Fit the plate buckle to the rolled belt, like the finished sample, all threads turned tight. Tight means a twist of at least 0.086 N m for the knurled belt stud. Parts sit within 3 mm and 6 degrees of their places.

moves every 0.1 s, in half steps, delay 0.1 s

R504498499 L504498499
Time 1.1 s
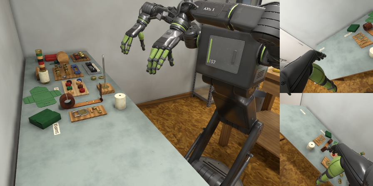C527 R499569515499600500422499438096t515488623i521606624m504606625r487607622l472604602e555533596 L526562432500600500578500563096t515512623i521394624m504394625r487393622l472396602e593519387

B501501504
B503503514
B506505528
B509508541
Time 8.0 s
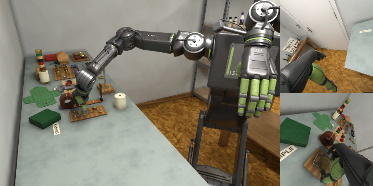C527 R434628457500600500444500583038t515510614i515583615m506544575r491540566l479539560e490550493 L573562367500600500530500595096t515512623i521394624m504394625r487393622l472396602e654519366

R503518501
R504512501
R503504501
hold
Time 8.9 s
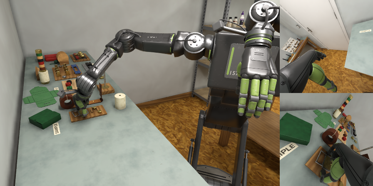C527 R434633457500600500444500583032t516515608i516579609m506544575r491540566l479539560e490552492 L573562367500600500530500595096t515512623i521394624m504394625r487393622l472396602e654519366

R503504501t500504497i500499499
Rt500504500i500496500m500500499r500500499l500500499
Ri500495500m500500497r500500498l500500498
Rr500500497l500500497
Rm500500497
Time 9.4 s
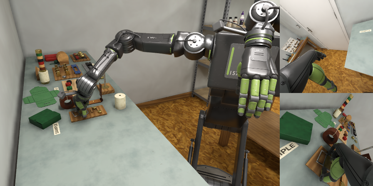C527 R434633457500600500444500583030t516516608i516579608m506544573r491540565l479539558e490552492 L574562367500600500530500595096t515512623i521394624m504394625r487393622l472396602e654519366

R504498501
R504492501r499501499
R504484501
R503474501
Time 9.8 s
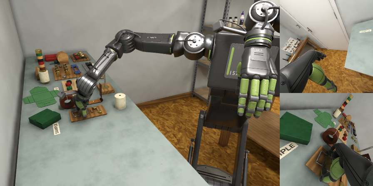C527 R434633457500600500444500583030t516516608i516578609m506544570r490540563l479539557e490552492 L573562367500600500530500595096t515512623i521394624m504394625r487393622l472396602e654519366

R503454503t500505499i501496499m500500499r500501499l500500499
R506436504
R509414510500504500500t500506499i501494498m500500498r500501498l500501498
R514402519498506501500
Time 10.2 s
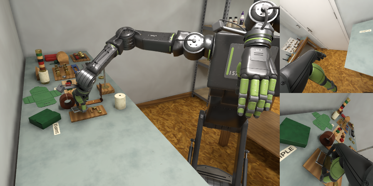C527 R435622458500600500444500583030t516516608i516578609m506544570r490541562l478540556e491547496 L573562367500600500530500595096t515512623i521394624m504394625r487393622l472396602e654519366

R525406538500506500500t500508499i500493498m500500498r500500498
R537418557500508500500e532450553
R549440575500508500500t500509498i501492498m500500498r500500498l501500499
R555464585500508500500t500510498i501491498r500501498
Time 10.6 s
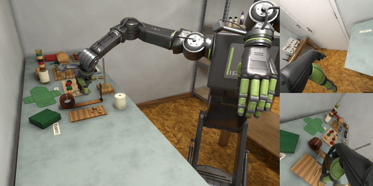C527 R441604467500600500449500586030t516516609i516578609m506544567r490541560l478540554e499535508 L573562367500600500530500595096t515512623i521394624m504394625r487393622l472396602e654519366

R558480589500510500500i502490497m500501498l500500498
R560492588499508498500t501511498i502489497l500501499
R557502587499508498500
R550510576t501513497i501488496m500500499r500501499l500501499
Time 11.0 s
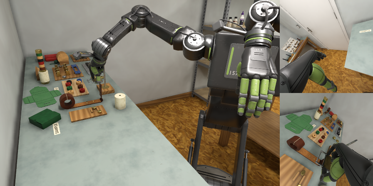C527 R454601489500600500455500589030t516516609i516578609m506545565r490542558l478541553e512523520 L573562367500600500530500595096t515512623i521394624m504394625r487393622l472396602e654519366

R534520552502504499500
R519526527
R509518510i502487496m500500498r500500499l500500499
hold
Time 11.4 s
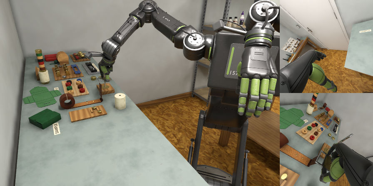C527 R459606496500600500456500590030t516516609i516578609m506545564r490543557l478542552e516522523 L573562367500600500530500595096t515512623i521394624m504394625r487393622l472396602e654519366

hold
hold
R499502498506500504500
R499508496513500508500
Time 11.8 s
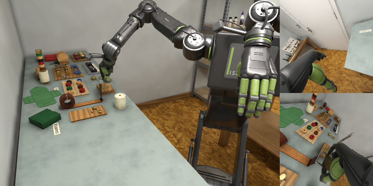C527 R459606496499600502456498590030t516516609i516578609m506545563r490543557l478542551e515522523 L574562367500600500530500595096t515512623i521394624m504394625r487393622l472396602e654519366

R499510496518500511500
R499510496518500511500
R501512497513498508500
R502512499510498505500
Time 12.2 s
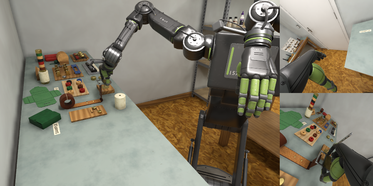C527 R458610496492599514456484589030t516516609i516578609m506545563r490543557l478542551e510523518 L573562367500600500530500595096t515512623i521394624m504394625r487393622l472396602e654519366

R501506504
R500502506500502500500
R500500506487502494500
R501502504475500489500
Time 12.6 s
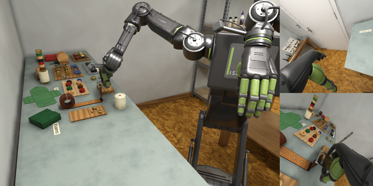C527 R458611497493599513457485589030t516516609i516578609m506545563r490543557l478542551e510524518 L573562367500600500530500595096t515512623i521394624m504394625r487393622l472396602e654519366

R503504501475500489500
R503508501480500490500
R502514499487500494500
R503518501e497514503
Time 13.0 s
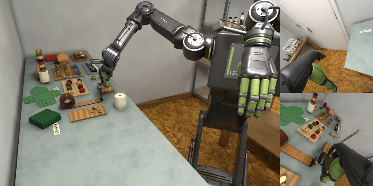C527 R458614496500600498456502590030t516516609i516578609m506545563r490543557l478542551e513524522 L574562367500600500530500595096t515512623i521394624m504394625r487393622l472396602e654519366

R504530499
R504538499
R504544499
R504546501
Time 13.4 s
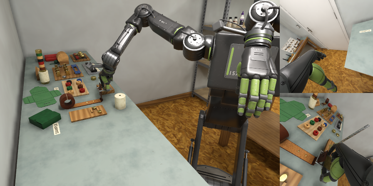C527 R458622496500600498456502590030t516516609i516578609m506545563r490543557l478542551e510527520 L573562367500600500530500595096t515512623i521394624m504394625r487393622l472396602e654519366

R503544501
R502540499
R502530499
R503520501
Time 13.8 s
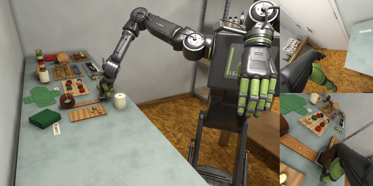C527 R458631496500600498456502590030t516516609i516578609m506545563r490543557l478542551e506531517 L573562367500600500530500595096t515512623i521394624m504394625r487393622l472396602e654519366

R504508501
R504500499
hold
hold
